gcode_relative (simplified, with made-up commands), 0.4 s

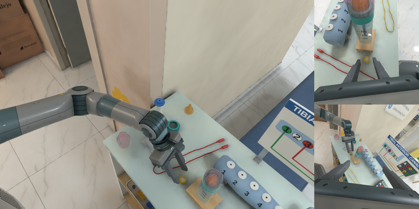R 400 -475 355, 69 43 -59, 68 -67 30, 128. L 562 -176 46, 8 -46 -88, -99 -17 0, 48. Base. Camera 254 -329 878, 46 42 -79, 69 -72 2

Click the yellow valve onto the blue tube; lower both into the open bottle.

T2 G91 G1 X1.8 Y-13.8 Z-18.9
